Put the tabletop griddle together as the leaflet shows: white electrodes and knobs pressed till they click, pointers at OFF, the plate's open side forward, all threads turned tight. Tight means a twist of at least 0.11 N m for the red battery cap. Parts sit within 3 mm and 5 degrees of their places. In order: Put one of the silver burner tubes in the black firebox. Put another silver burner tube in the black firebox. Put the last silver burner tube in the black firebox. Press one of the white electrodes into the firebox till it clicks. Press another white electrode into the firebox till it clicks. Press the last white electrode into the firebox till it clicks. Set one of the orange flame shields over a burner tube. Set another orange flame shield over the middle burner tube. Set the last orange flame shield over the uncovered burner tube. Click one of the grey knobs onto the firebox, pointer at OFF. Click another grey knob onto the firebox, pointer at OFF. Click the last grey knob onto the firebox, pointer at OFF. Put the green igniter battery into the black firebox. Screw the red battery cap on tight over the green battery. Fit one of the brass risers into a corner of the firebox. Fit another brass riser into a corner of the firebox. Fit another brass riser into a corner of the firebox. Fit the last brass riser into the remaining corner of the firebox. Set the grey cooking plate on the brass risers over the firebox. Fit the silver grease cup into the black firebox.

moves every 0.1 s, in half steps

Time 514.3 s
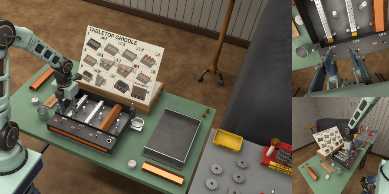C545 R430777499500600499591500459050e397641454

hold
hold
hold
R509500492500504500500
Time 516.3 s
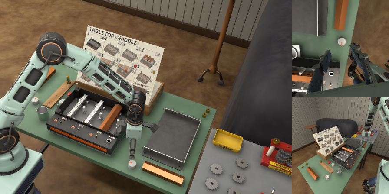C545 R508780453499600500493500400062e438660460

R611534464499544498500
R598532470500538497500
R581528478500530497500
R553518489500520497500
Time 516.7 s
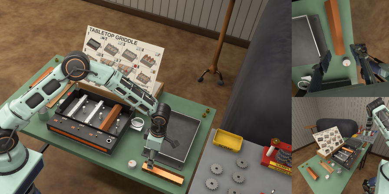C545 R529786446498600500465499406062e454676460

R532512494500514497500
R514504498
hold
R501500502
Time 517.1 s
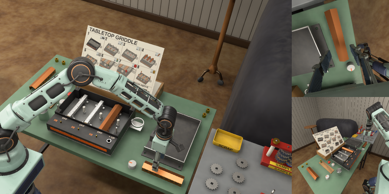C545 R534788445499600500459500409062e457679459

hold
hold
R498504501
R500512500
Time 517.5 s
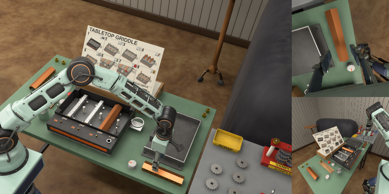C545 R534788445499600500459500409062e457679459

R500524500
R500532500
R500542500500502500500
R500546500
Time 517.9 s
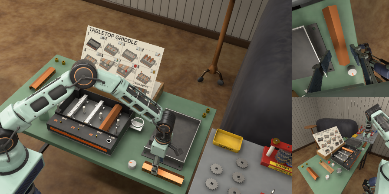C545 R534796445499600500459499409062e459683459

R500546500
R500538500502500499475
R500526500
R500514500
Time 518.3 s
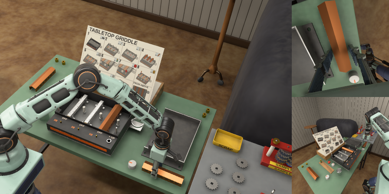C545 R534803445499600501459500409049e462687459

hold
R500502500
hold
hold
R500492500500500500495
